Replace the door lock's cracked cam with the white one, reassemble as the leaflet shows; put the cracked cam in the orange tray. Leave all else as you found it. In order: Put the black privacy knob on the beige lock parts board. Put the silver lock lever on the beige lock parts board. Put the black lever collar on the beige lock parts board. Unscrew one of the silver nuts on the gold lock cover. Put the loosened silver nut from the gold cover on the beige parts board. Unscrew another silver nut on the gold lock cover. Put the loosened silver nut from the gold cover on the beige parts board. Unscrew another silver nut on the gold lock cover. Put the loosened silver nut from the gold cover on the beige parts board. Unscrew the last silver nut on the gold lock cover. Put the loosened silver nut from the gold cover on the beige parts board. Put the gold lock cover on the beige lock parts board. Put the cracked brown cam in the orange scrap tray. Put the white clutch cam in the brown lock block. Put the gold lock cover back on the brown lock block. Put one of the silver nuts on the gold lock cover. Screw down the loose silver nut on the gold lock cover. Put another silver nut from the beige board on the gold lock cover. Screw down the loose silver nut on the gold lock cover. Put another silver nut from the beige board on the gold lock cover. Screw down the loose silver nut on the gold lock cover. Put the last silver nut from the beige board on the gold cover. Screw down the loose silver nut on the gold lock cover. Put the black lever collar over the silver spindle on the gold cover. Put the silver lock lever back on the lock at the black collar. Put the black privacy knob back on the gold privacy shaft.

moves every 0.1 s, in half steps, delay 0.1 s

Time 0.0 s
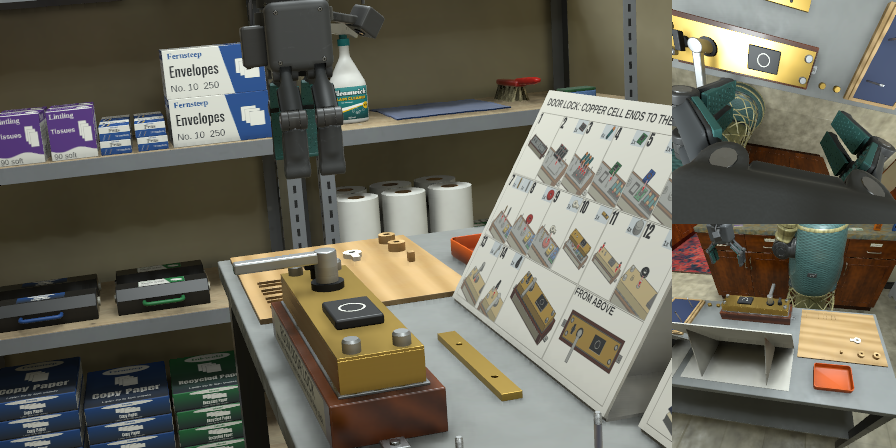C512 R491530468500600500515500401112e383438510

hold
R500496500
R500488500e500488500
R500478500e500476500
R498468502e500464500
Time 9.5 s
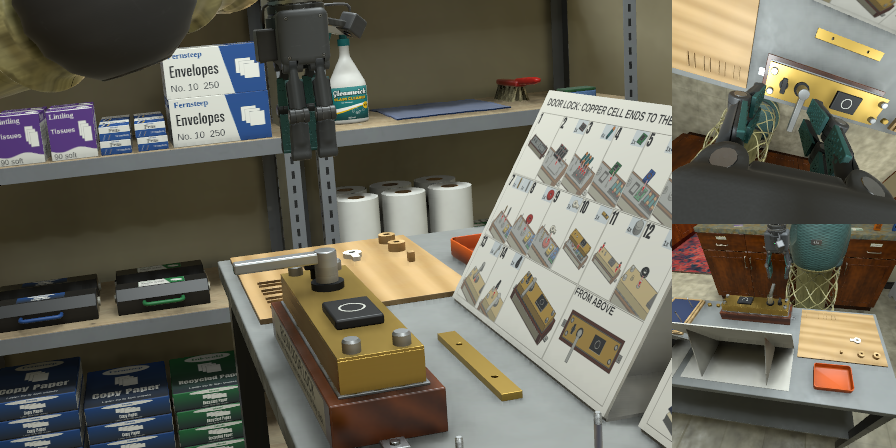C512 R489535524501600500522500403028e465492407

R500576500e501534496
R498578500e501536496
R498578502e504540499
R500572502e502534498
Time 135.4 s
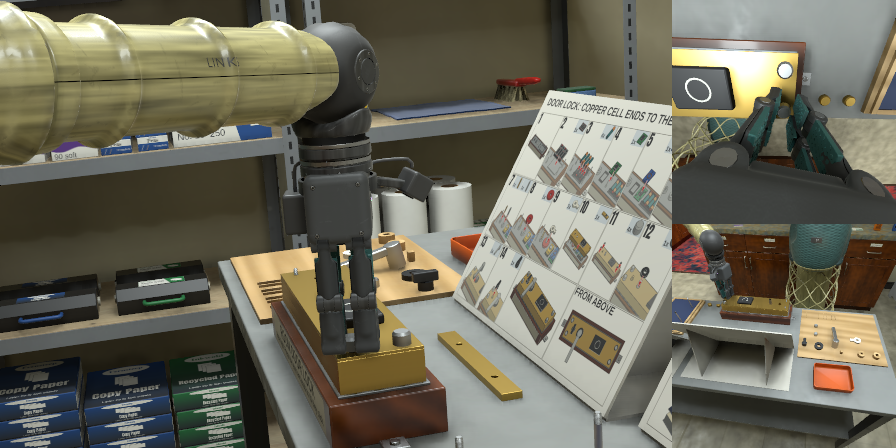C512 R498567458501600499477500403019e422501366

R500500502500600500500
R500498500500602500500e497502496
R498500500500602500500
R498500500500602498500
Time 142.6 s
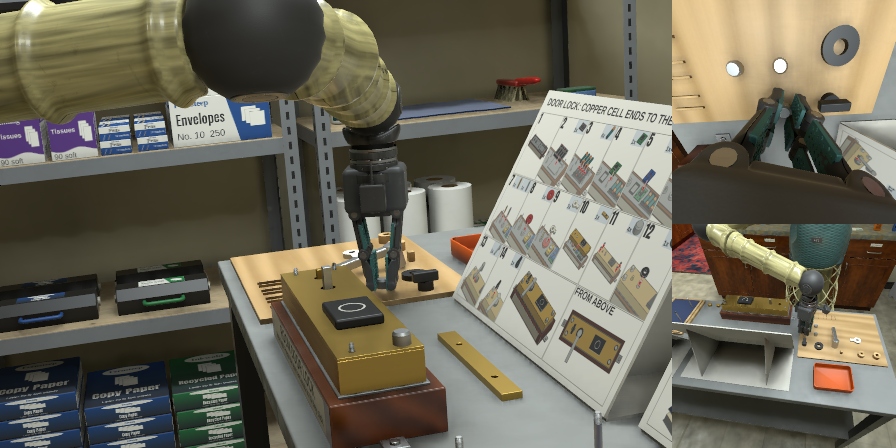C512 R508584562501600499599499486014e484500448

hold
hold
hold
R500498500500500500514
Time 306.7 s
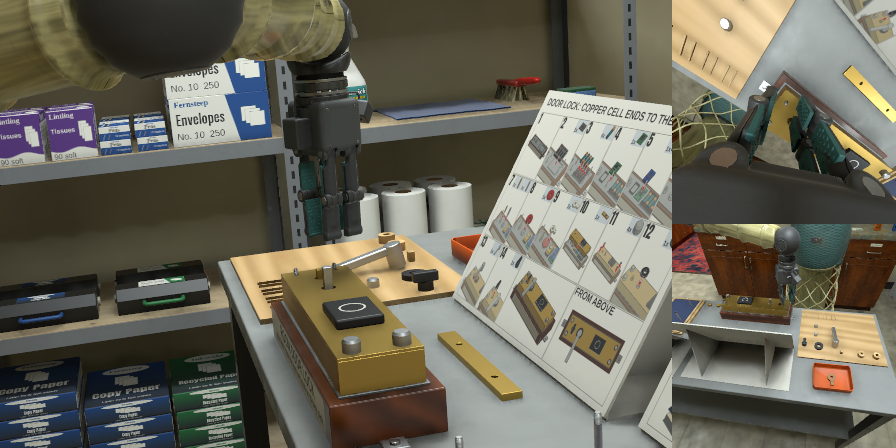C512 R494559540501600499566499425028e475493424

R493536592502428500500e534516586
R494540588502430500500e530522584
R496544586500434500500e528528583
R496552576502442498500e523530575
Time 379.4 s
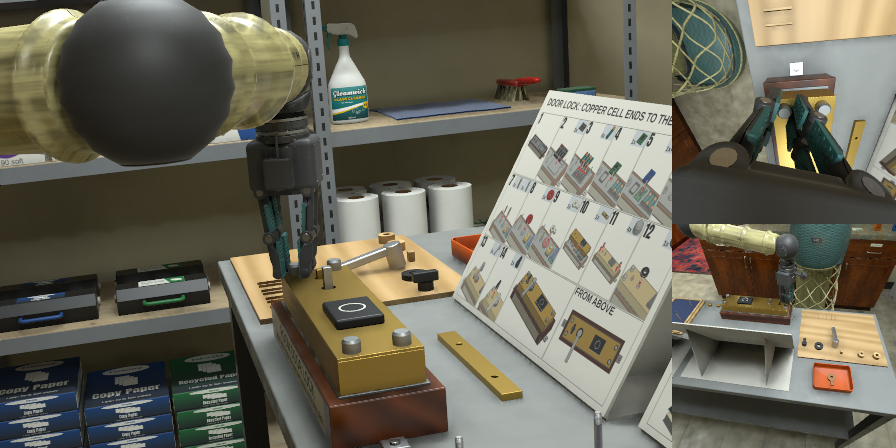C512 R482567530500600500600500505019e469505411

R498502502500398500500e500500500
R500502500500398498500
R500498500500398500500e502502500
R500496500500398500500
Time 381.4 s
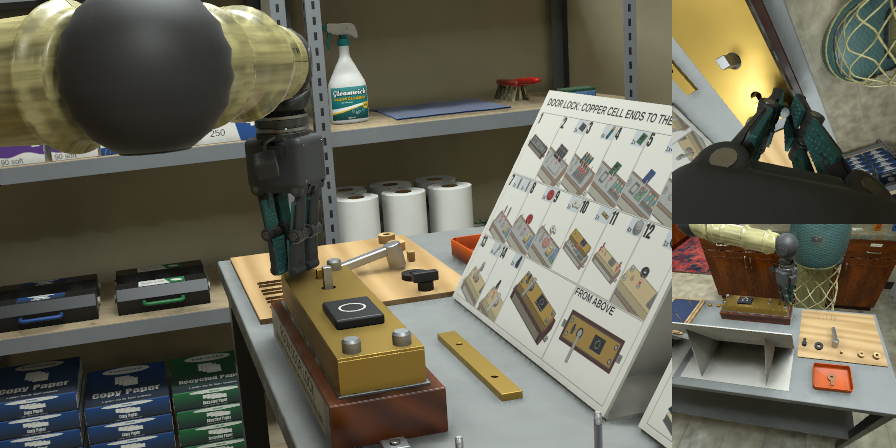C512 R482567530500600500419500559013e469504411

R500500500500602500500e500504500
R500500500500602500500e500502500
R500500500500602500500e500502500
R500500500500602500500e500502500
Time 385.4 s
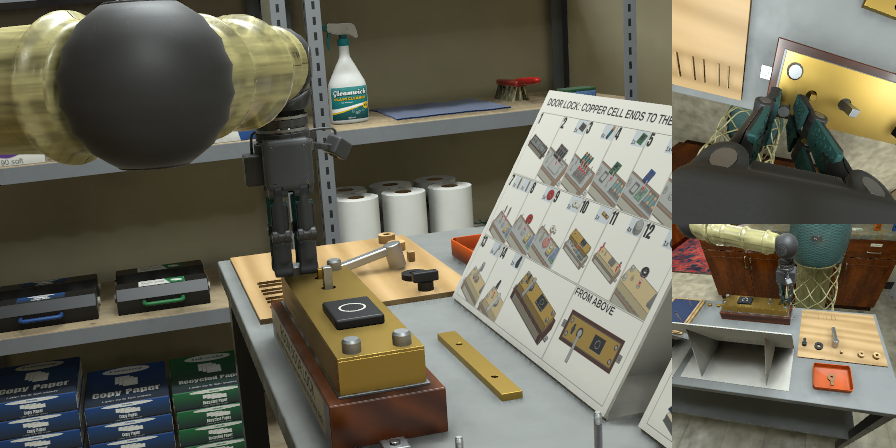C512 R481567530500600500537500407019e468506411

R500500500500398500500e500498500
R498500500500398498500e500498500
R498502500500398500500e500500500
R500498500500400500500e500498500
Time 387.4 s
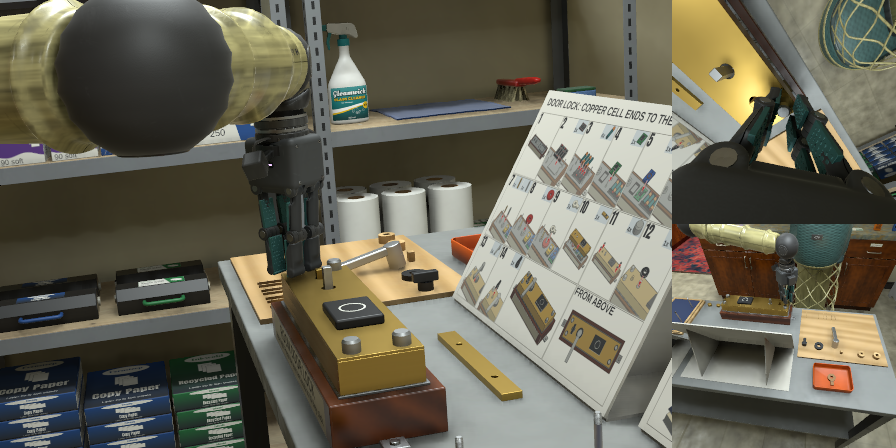C512 R482567530501600500414501551019e469504411

R500498500500488500481
hold
hold
hold
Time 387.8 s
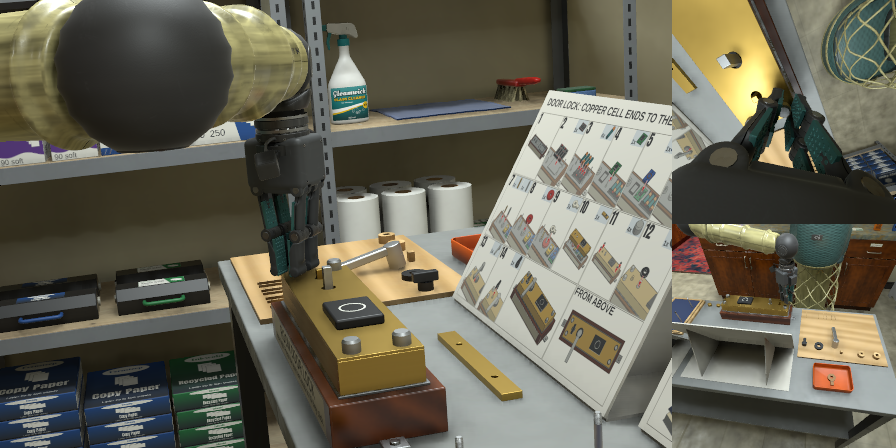C512 R482567530501600500413500549014e469503411

R500500500500520500500e500508500
R500500500500562500500
R500500500500592500500e500504500
R500500500500602500500e500506500
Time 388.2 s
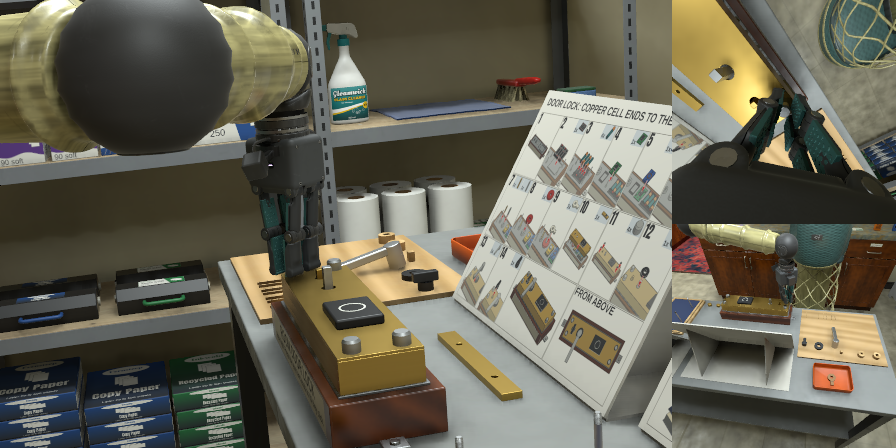C512 R482567530501600500447500585014e468504410

R500500500500604500500e500504500
R500500500500604500500e500502500
R500500500500604500500e500502500
R500500500498604500500e502502500
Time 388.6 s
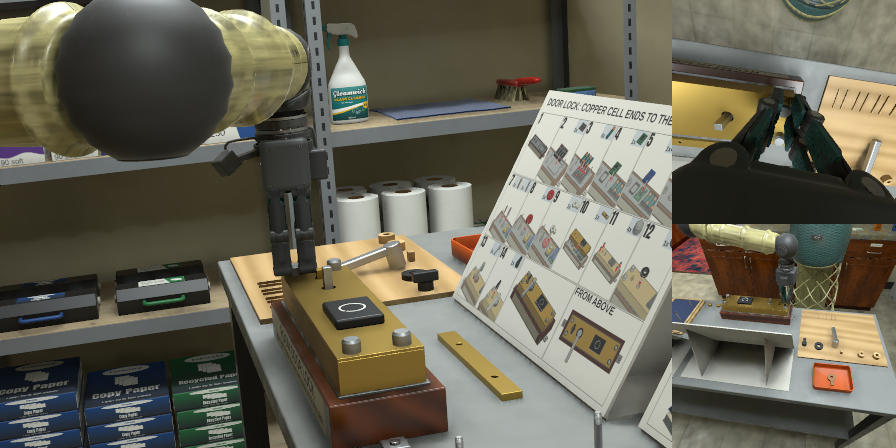C512 R482567530501600500512499599014e468505410

R500500500498604500500
R500500500500604500500e500500500
R500500500500604500500e500506498
R500500500500602500500e500504500
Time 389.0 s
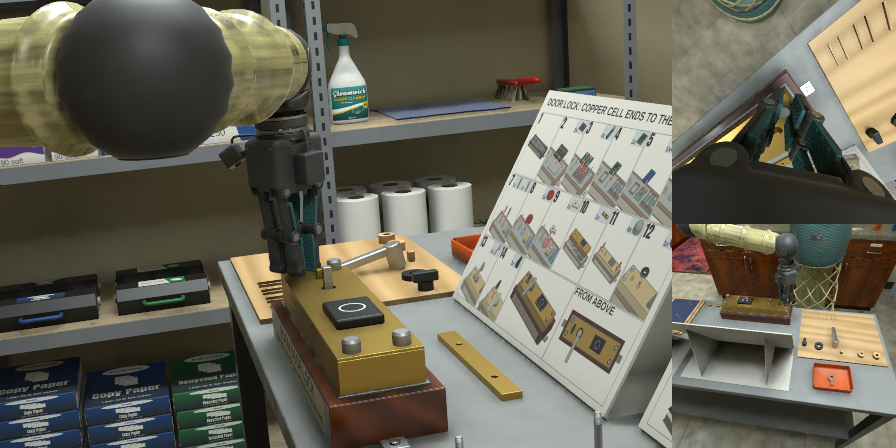C512 R482567530501600500578499562014e468505411

R500500500500604500500e500502500
R500500500500606500500e500502500
R500500500500604500500e500502500
R500500500500602500500e500502500
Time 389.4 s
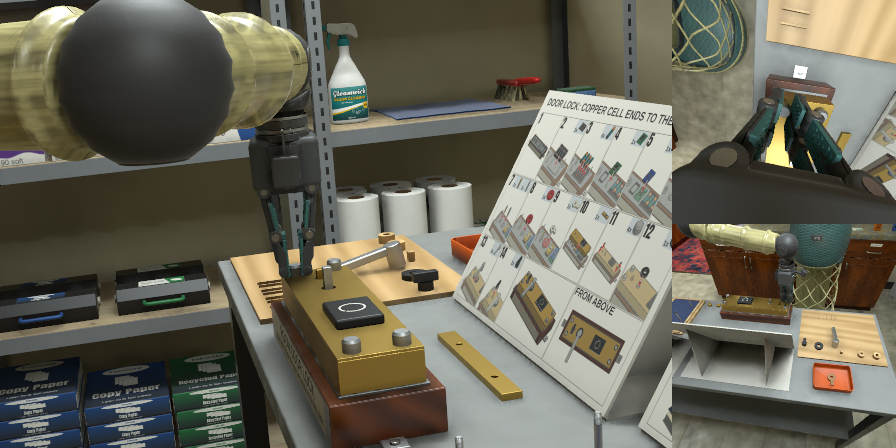C512 R482567530501600500599499489014e468505410

R500500500500604500500e500502500
R500498500500604500500e500502500
R500498500500604500500
R500498500500604500500e500500500
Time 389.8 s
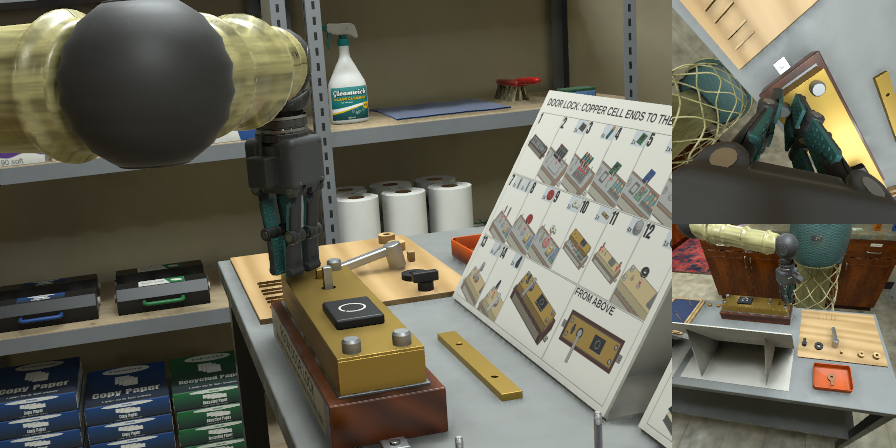C512 R482567530501600500563499422014e468505411

R500498500500604502500e502504500
R500498500500604502500e500504500
R500498500500604500500e500502500
R500498500500596500500
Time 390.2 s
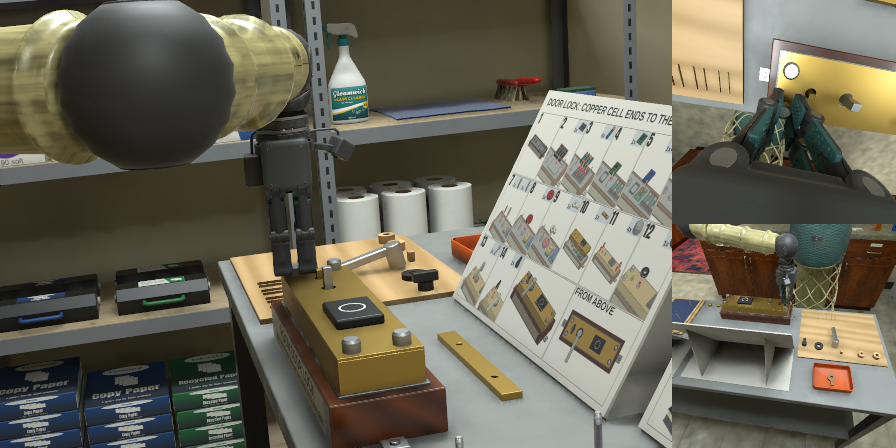C512 R482567530501600500481500402014e468506410

R500498500500578500500e500500500
R500498500500554500500
R500498500500528500500
hold
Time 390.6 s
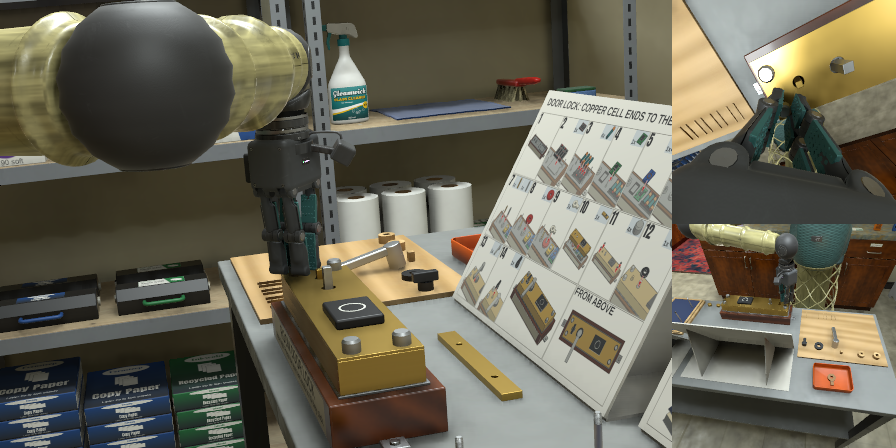C512 R482567530501600501451501413014e468506410

hold
R500500500498500500514
R500500500498500500506
hold
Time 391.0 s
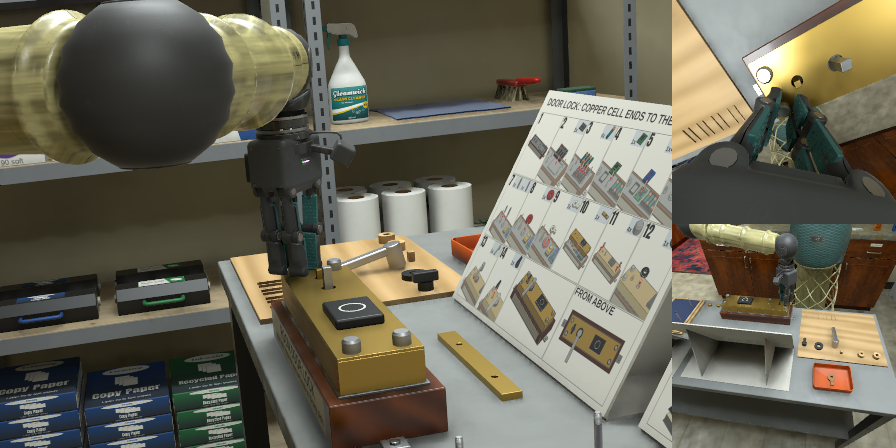C512 R482567530500600500450500413023e469506411

hold
R498498500
R498486500
R500472502e502494498
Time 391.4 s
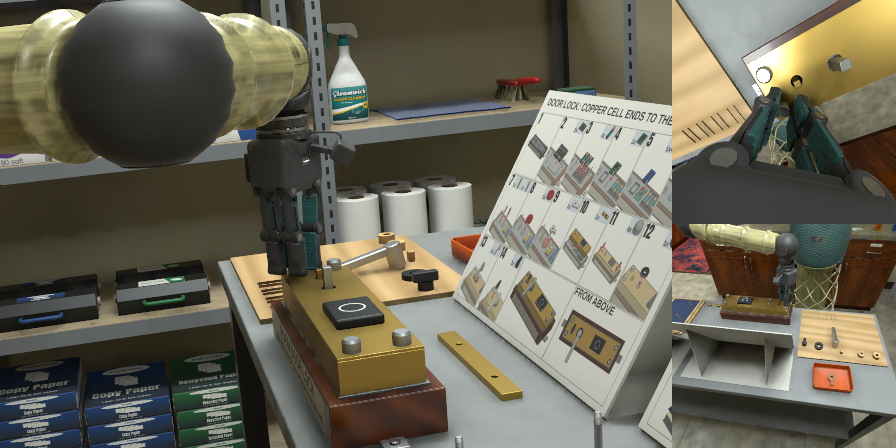C512 R481566530500600500450500413020e469505411

R503452508500498500500e503484506
R511438514500494500528
R526442534500486500500
R540454556500478500500e530480556
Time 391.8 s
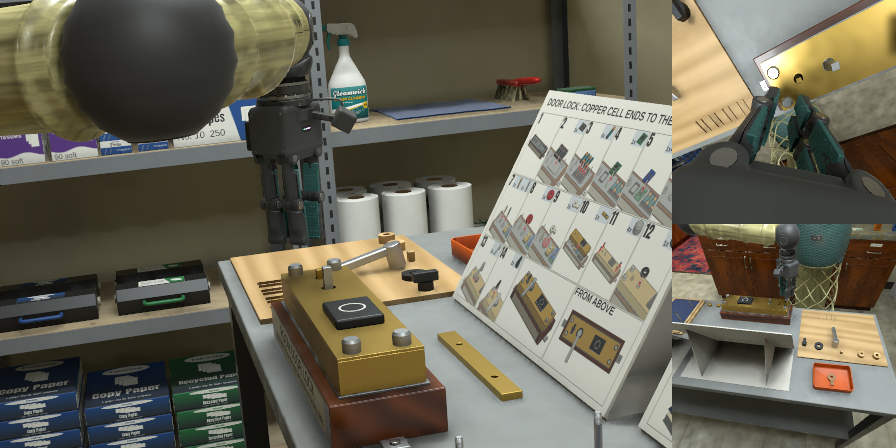C512 R485553535501600500457500410048e471500414

R550476571500472500500e536494571
R555492578500468500500e535498579
R555506578500468498500e533502580
R555516576500468498500e529512578
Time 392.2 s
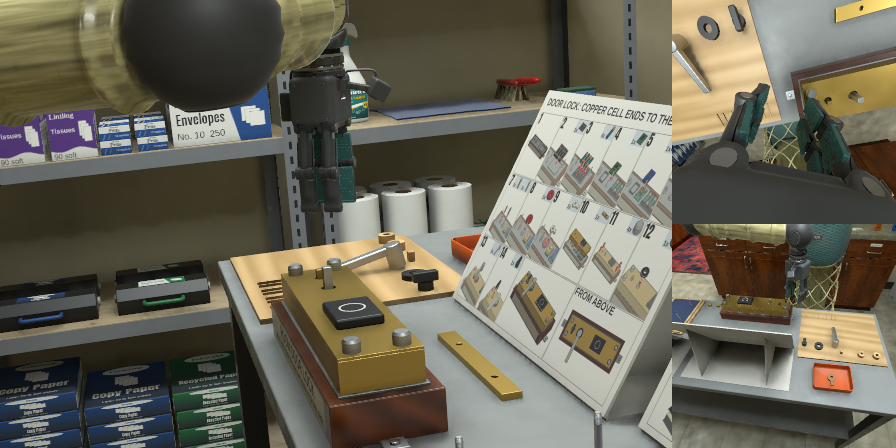C512 R497552551500600499479499402048e478499431

R555520576502470498500e527510577
R553532574502470500500e523518575
R553534572502470498500e521516578
R550548569500472498500e518526574
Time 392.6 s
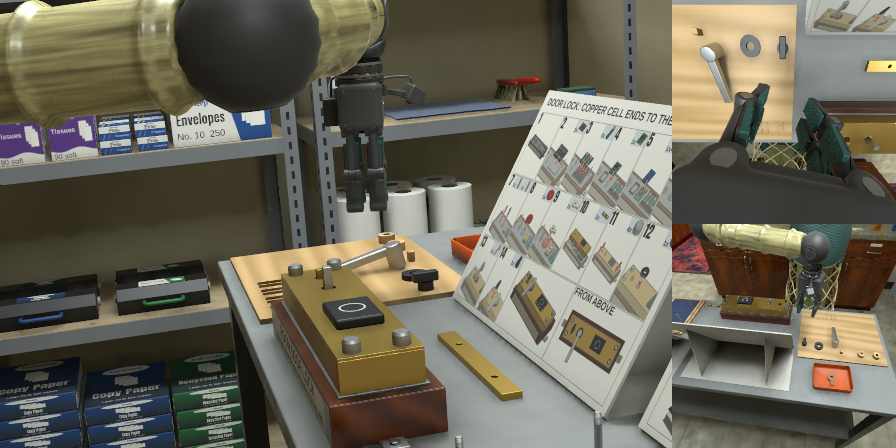C512 R508558565499600499499499400048e484503448

R550548567502474498500e514522571
R543562562502474498500e511532565
R537568553502478498500e508534558
R529572540502484498500e504538546
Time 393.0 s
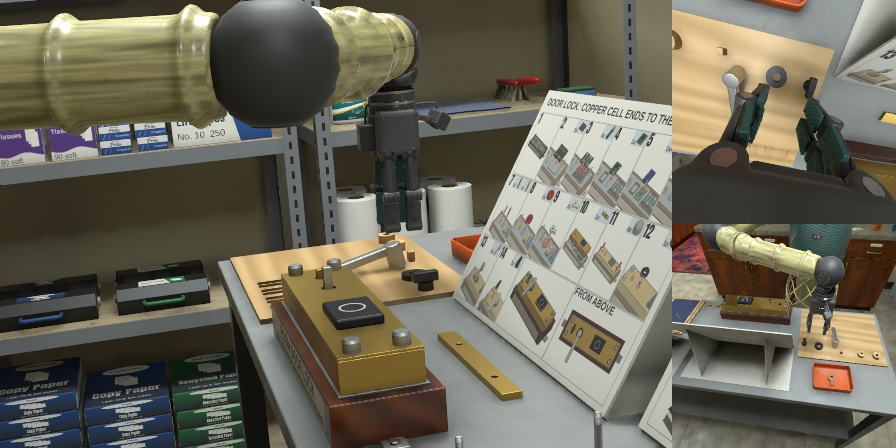C512 R517570578499600499517499402048e486509462

R518554525502490498500e502528526
R506542509e500520510
R500524502e500514500
R502504500
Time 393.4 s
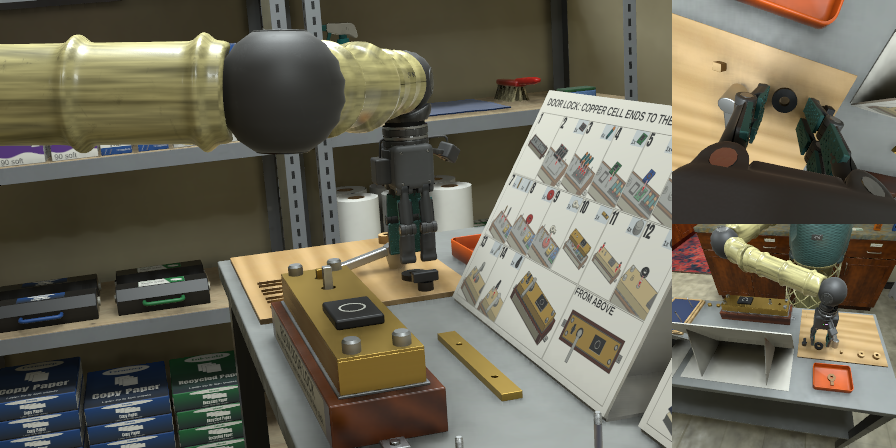C512 R520579582500600500522500402048e487513466

hold
hold
R500512500
R502526500
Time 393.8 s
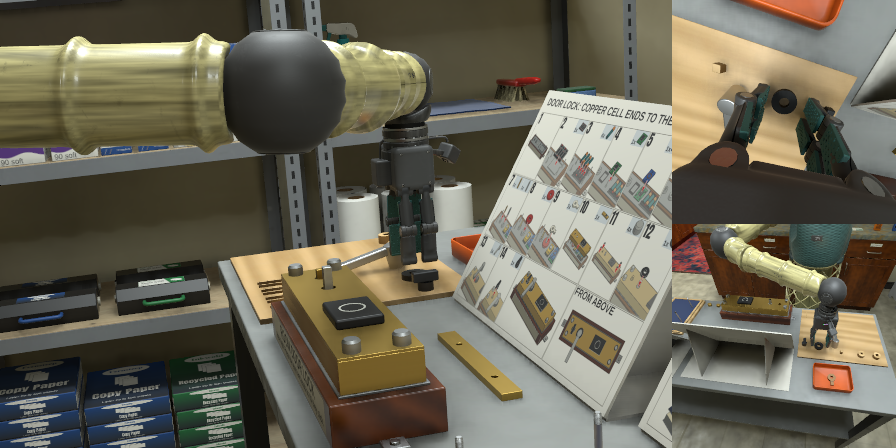C512 R520580582500600500522500402048e487514466

R500530500
R500528500e498518500
R498516500
R498506500
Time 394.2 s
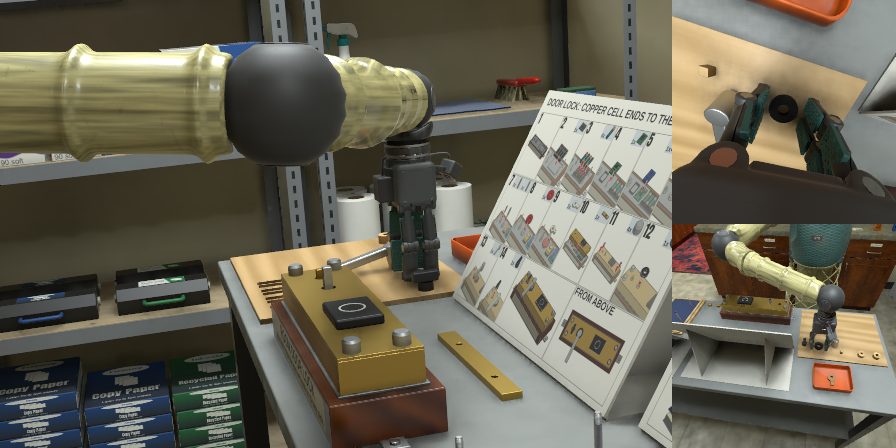C512 R520585582500600500522500402048e486516467

hold
R500500500500498498460
R500500500500498500460
R500500500500500500460
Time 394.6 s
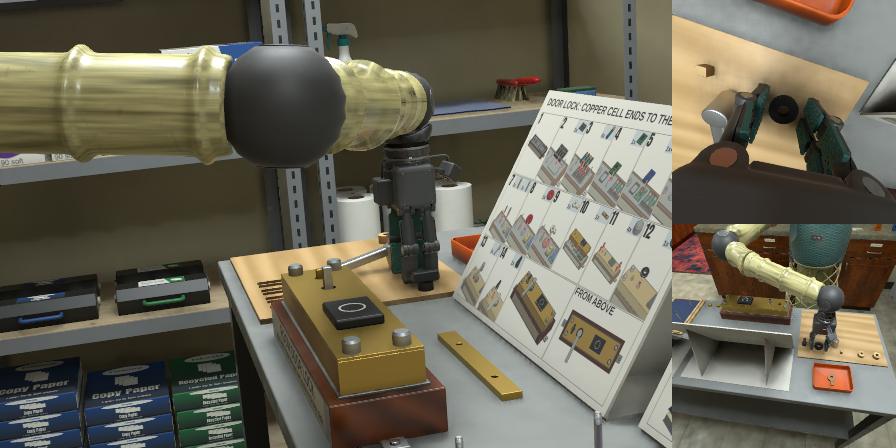C512 R520586582501600500523500403034e486516467

R500500500500500500466
hold
hold
R498486498
R497470492
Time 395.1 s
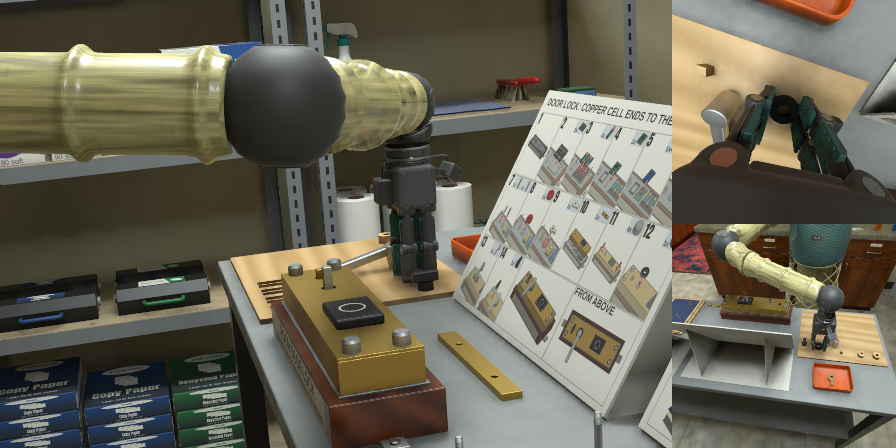C512 R520585581501600500523500403033e486516466

R490448477e499476472
R483432458
R475428435
R469428420e486468417
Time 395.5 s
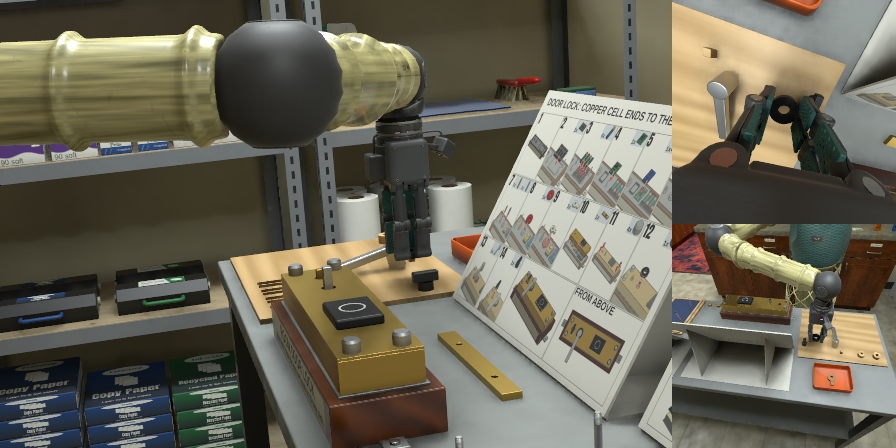C512 R517572573501600500523500403033e485508456

R463440411e483480408
R462450407e476476405
R460458403e472482403
R459456401e466480404
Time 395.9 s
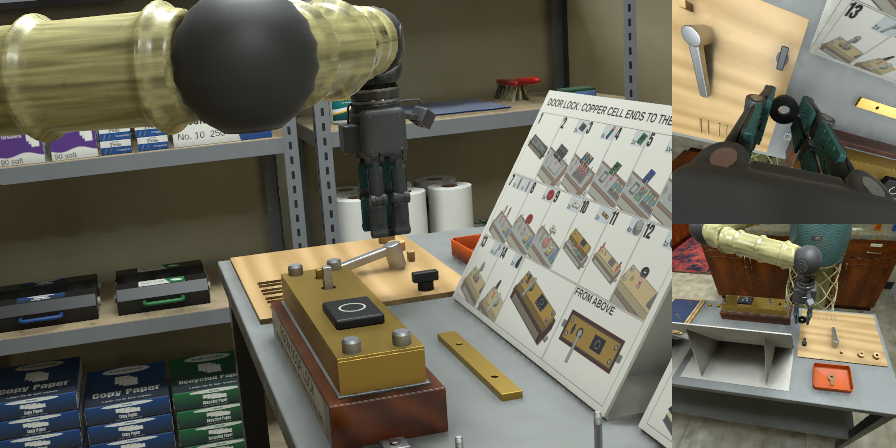C512 R507559551501600501523500403033e480504436

R457468400e462484405
R459476397e455492402
R460476395e449488399
R456488396e446496404
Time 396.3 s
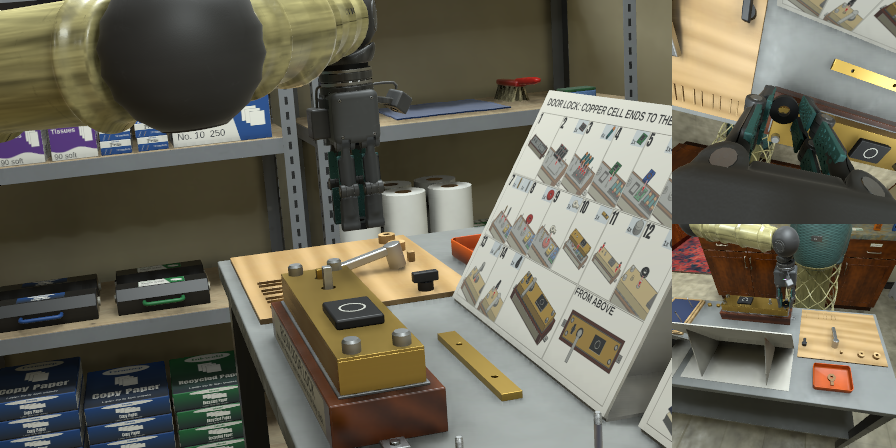C512 R498554528501600501523500403033e470501414

R460500405e447502411
R467516420e451510427
R479526449e466512453
R490528475e484514478
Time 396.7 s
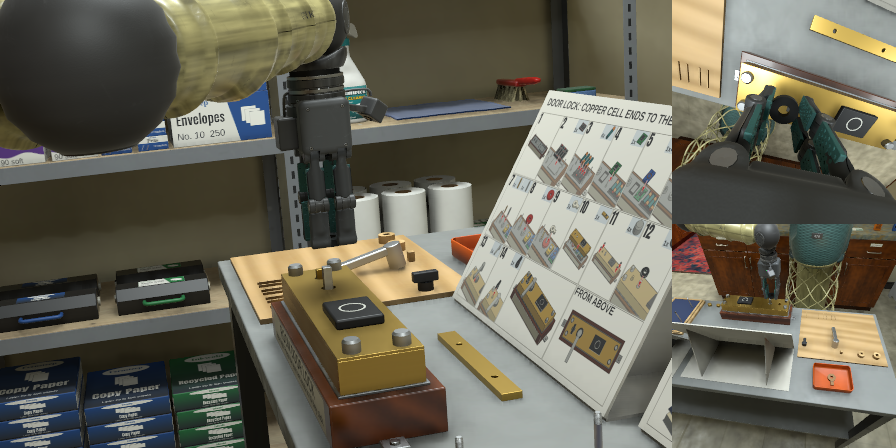C512 R492557514501600500523500403033e460502398

R497514492
hold
hold
hold
